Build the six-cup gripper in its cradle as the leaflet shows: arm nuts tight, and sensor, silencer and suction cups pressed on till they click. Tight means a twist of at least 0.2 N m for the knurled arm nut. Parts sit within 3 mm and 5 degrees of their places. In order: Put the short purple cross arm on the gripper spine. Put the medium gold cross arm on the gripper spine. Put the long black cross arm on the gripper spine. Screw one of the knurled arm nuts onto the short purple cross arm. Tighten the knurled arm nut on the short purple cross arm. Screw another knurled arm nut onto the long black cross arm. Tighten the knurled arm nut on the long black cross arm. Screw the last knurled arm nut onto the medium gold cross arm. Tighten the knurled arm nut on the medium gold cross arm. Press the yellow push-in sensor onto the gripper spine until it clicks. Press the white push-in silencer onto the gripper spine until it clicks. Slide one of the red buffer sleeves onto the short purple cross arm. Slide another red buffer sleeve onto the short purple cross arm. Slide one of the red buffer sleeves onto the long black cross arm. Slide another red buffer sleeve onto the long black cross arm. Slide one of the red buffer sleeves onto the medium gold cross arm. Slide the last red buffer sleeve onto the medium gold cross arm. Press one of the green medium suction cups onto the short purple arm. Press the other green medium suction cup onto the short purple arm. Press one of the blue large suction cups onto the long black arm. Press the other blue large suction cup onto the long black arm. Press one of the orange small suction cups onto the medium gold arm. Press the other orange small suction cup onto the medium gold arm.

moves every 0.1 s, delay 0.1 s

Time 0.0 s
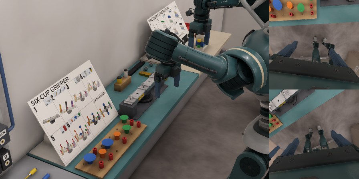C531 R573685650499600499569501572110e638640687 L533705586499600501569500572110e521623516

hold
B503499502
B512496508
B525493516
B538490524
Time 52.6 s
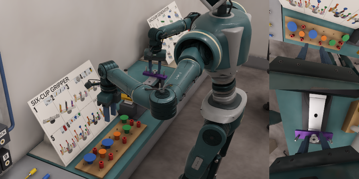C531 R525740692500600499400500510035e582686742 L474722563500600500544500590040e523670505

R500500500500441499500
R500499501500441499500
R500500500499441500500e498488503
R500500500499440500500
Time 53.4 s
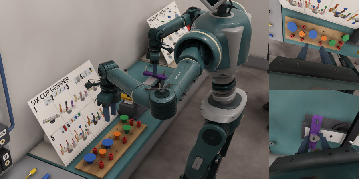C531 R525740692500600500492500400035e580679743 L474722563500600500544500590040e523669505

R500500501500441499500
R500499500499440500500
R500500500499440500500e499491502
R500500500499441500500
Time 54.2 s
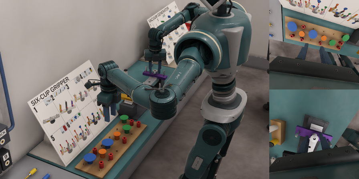C531 R525740692500600500599500517035e578673744 L474722563500600500544500590040e523669505

R500500500499441500500
R500499500500441500500
R500500500500440500500
R500500500500453500500
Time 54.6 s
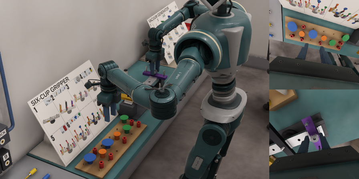C531 R525740692500600500552500586035e577670744 L474722563500600500544500590040e523669505

R500500500500476500500
hold
hold
R500500500500500499465
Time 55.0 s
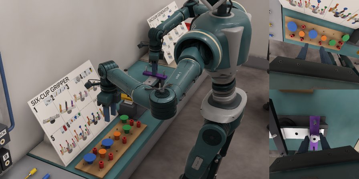C531 R525740692500600500522500598035e577669744 L474722563500600500544500590040e523669505

hold
hold
hold
R500500499500504501500
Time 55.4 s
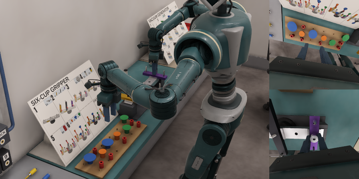C531 R525740692501600500522500598025e577668744 L474722563500600500544500590040e523669505

R500500499500524501500
R500500499500546500500
R500500499500558500500
R500500499500560500500
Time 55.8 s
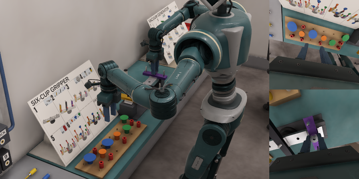C531 R525740692500600500560500580024e577670744 L474722563500600500544500590040e523669505

R499500499500560501500
R499500499501560501500e500504499
R499500498501560500500
R499500498501561500500
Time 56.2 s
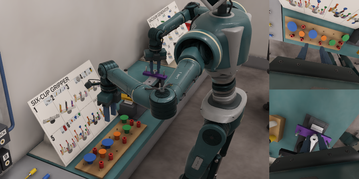C531 R525740693500600500600500507024e578673744 L474722563500600500544500590040e523669505

R499500498500561501500
R498500498500560501500
R498500498501560501500
R498500498501560501500
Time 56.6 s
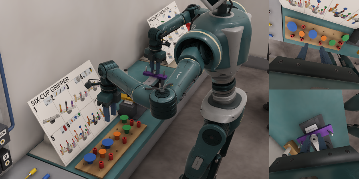C531 R525740692501600500570499429024e579676744 L474722563500600500544500590040e523669505

R498500499501560501500e501506499
R498500499501560501500
R498500499501561501500
R498500499502561501500
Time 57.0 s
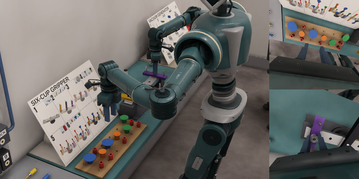C531 R525740692501600499503499400024e580679744 L474722563500600500544500590040e523669505

R498500499502560501500
R498500499502560501500
R498500500501560500500e500506498
R498500500501560500500
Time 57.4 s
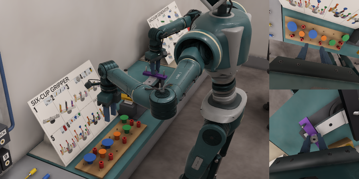C531 R525740692500600500426500432024e581683743 L474722563500600500544500590040e523669505

R498500500501560500500
R498500500501557500511
R498500500501537500500
R499500500501515500500
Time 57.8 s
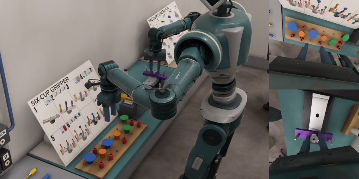C531 R525740692500600499400500509027e582686742 L474722563500600500544500590040e523670505

hold
hold
hold
R500500500500476500500
R500500500499452500500
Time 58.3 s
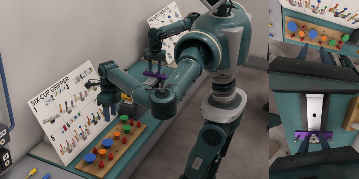C531 R525740692500600500403500522035e582687742 L474722563500600500544500590040e523669505

R500500500499441499500
R500500500500441500500
R500500500500441500500e497488503
R500500500499441500500
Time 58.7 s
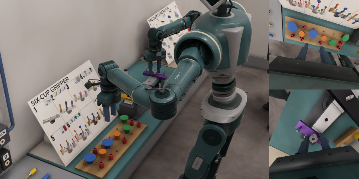C531 R525740692500600500414500450035e581684742 L474722563500600500544500590040e523669505

R500500501499441499500
R500500500500440500500
R500500500500440500500
R501500500499440500500
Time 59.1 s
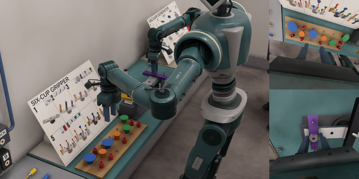C531 R525740692500600500481500402035e580680743 L474722563500600500544500590040e523669505

R500500500499441499500
R500500500500441500500e497490501
R500500500499440500500
R500500500499440500500
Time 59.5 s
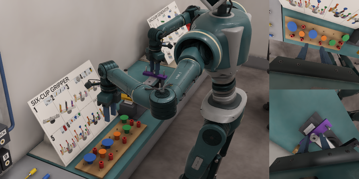C531 R525740692500600500562500421035e579676744 L474722563500600500544500590040e523669505

R500500501499441499500
R500500500500441500500
R500500500500440500500
R500500500499440500500
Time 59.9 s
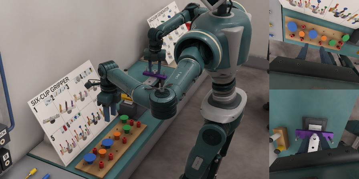C531 R525740692500600500599500485035e578673744 L474722563500600500544500590040e523669505

R500500500499441499500e497490501
R500500500500441499500
R500499500500440500500
R500500500499444500465
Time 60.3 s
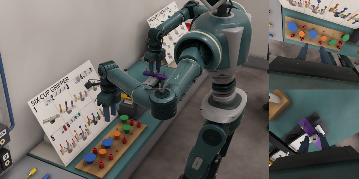C531 R525740692500600500569500572035e577670744 L474722563500600500544500590040e523670505

R500500500499464500500
hold
R499500499500498500500
R499500499500504500500
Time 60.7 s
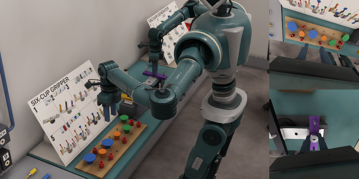C531 R525740692500600500522500597026e577669744 L474722563500600500544500590040e523670505

R499500499500525500500
R499500499501548500500
R499500499501560500500
R499500499501562500500e500505499
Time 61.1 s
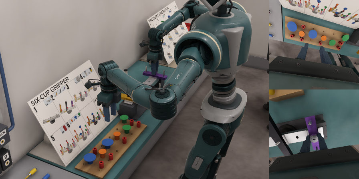C531 R525740692500600500543500590026e577670744 L474722563500600500544500590040e523670505

R499500499501563500500
R499500499501563500500
R499500499501563500500
R499500499501563501500
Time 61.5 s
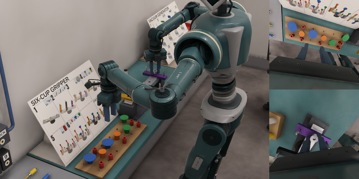C531 R525740692500600500599500513025e578673744 L474722563500600500544500590040e523669505

R499500499500563501500
R498500499500563501500e501506499
R498500499501563501500
R498500499501563501500
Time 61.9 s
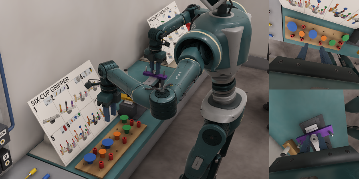C531 R525740692501600500573499432025e579676744 L474722563500600500544500590040e523669505

R498500499501563501500
R498500499501563501500
R498500499501563501500
R498500499501563501500e501507498
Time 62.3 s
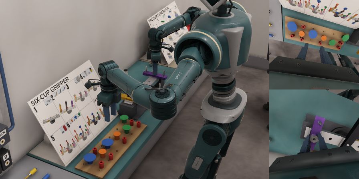C531 R525740692501600499493499400025e580679744 L474722563500600500544500590040e523670505

R498500499502563501500
R498500499501560500500
R498500499501546500500
R498500499501530500500
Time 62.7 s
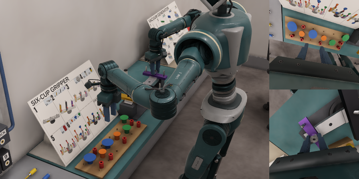C531 R525740692500600500425500434025e581683743 L474722563500600500544500590040e523670505

R498500499500521500500
R498500499500519500500
R498500499500519500500
R498500499500518500500
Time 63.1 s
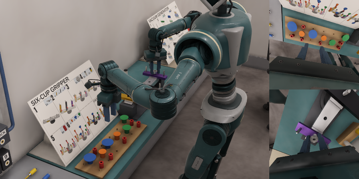C531 R525740692500600500405500470025e581685742 L474722563500600500544500590040e523670505

R499500499500512500500
hold
hold
R498500499500508500500
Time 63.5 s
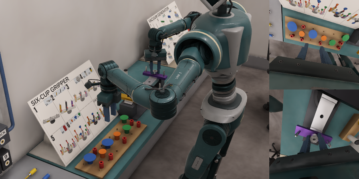C531 R525740692500600500401500489025e582685742 L474722563500600500544500590040e523670505

R498500499500516500500
R499500499500519500500
R499500499500519500500
R499500499500519500500e499500499
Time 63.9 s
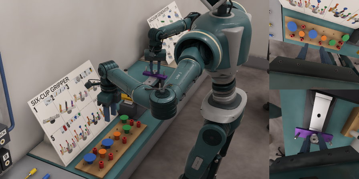C531 R525740692500600500400500506025e582686742 L474722563500600500544500590040e523670505

R499500499500519500500
R499500499500519500500
R499500499501520500500
R499500499501520500500
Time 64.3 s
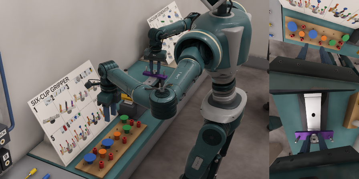C531 R525740692500600500404500528025e582687742 L474722563500600500544500590040e523669505

R499500499500518500500
R499500499500512501500
hold
hold
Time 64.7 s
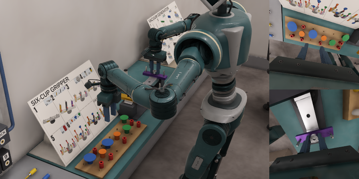C531 R525740692501600500414501551025e582688741 L474722563500600500544500590040e523669505

R499500499500502500514
hold
hold
hold
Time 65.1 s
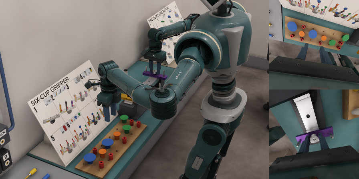C531 R525740692501600500415501552035e582688741 L474722563500600500544500590040e523669505

hold
hold
R500492500
R500483501
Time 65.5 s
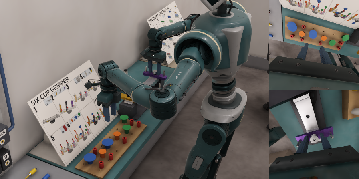C531 R525740692501600500415501553039e582688741 L474722563500600500544500590040e523669505

R500475504
R502473506500499500500
R504478511499490500500
R507488516498479500500
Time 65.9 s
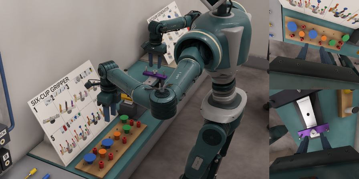C531 R525730694500600500414500551039e582685742 L474722563500600500544500590040e523669505

R509497523498469501500
R510504527497462501500
R511511531497457500500
R511515535496453499500
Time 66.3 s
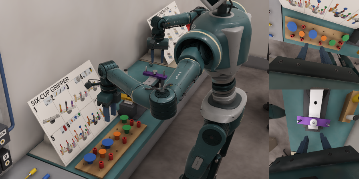C531 R529729704500600496400500507039e590681747 L474722563500600500544500590040e523669505

R508516538496449499500
R505516539496446499500
R501515538497445498500
R498514538497445497500e497495501
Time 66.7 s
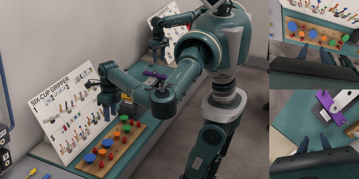C531 R532735717504600493416500446039e599679749 L474722563500600500544500590040e523669505

R494513539498444497500e491495500
R492513540498443497500
R491513539499444497500
R490512538500445497500
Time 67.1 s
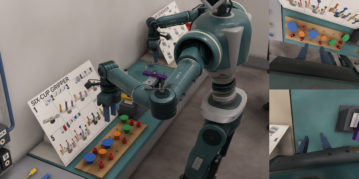C531 R529742736514599498490499401039e596677749 L474722563500600500544500590040e523669505

R490512535500447497500
R490512531501450497500
R491513526501455498500
R492513523502460499500
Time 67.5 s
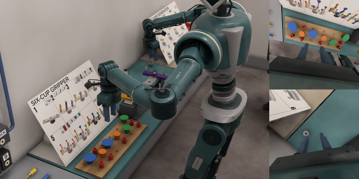C531 R526746748516598508553499415039e591677748 L474722563500600500544500590040e523669505

R494512518502467499500
R495512513501475499500
R497511508500485499500
R499510504
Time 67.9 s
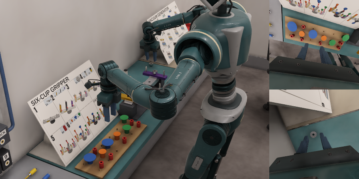C531 R523751756511598517586499449039e590678747 L474722563500600500544500590040e523669505

R500506501
R500503500
hold
hold
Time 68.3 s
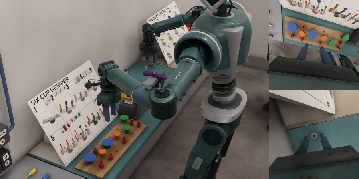C531 R522754757510598518589499454039e589679747 L474722563500600500544500590040e523669505

hold
R500504501501489501500
R500509501501480501500
R501513501500481501500
R500513500500487500500
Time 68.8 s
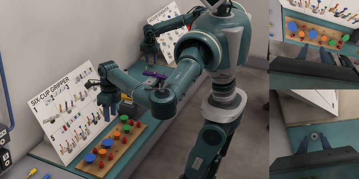C531 R522756758507598520594500467039e590679747 L474722563500600500544500590040e523669505

R500510500
R499507500500498500500
R500504500
R500503500500500501461
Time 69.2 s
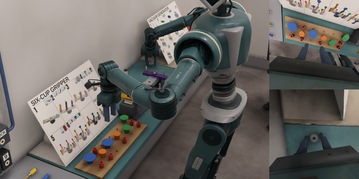C531 R522760758504598521598500478039e591681747 L474722563500600500544500590040e523669505

hold
hold
hold
hold
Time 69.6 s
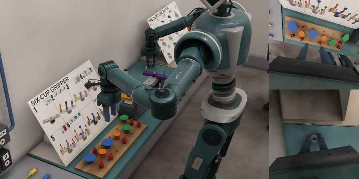C531 R522761758504598521598501478025e591681747 L474722563500600500544500590040e523669505

hold
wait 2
R500492500
R500481499
R499465496500496500500
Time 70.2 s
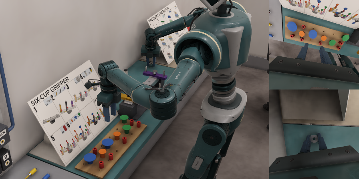C531 R523760758504598521598501478024e591681747 L474722563500600500544500590040e523669505

R499455490500490499500
R496450481500481499500
R495454471500473499500
R493462459500467499500
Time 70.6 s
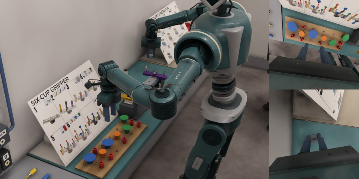C531 R522743753501598521600501493024e595674750 L474722563500600500544500590040e523669505

R491472449500463499500e495487501
R489482439499460499500
R489488434499457500500
R489492431499455500500
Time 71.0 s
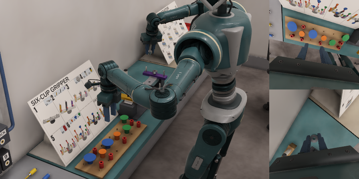C531 R519731737492598521593500536024e593669750 L474722563500600500544500590040e523669505

R489492431500455500500
R489493430500455499500
R490493430500455499500
R490493431499456499500
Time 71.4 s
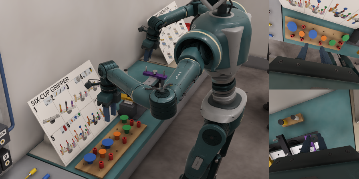C531 R515727708481598512552500585024e582669747 L474722563500600500544500590040e523669505

R490494433499458500500
R492499438500461500500
R493504445500464500500
R495511457499469500500
